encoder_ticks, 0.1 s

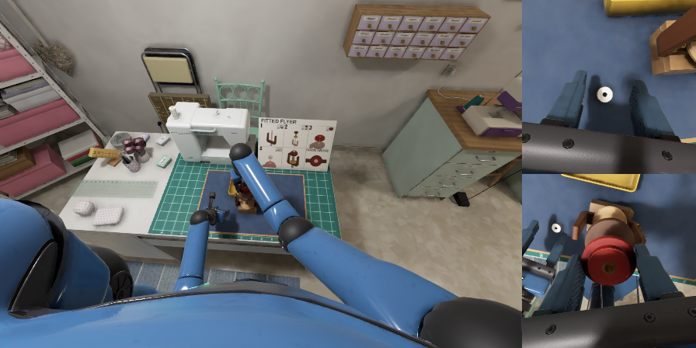R joints -38 35 63 0 -98 -168, 520 132 240, 0 0 -100, 45 -90 0, 57. L joints 12 -11 90 16 -48 151, 462 249 78, 54 -10 -84, -18 -98 0, 50. Torso joints 788. Base. Camera 101 9 977, 56 7 -83, 13 -99 0
1612,2451,2765,2048,931,135,57,2183,1917,3071,2230,1498,3762,50,788,0,0,2048

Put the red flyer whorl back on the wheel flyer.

1612,2453,2759,2049,933,135,47,2183,1918,3071,2230,1498,3762,50,788,0,0,2048
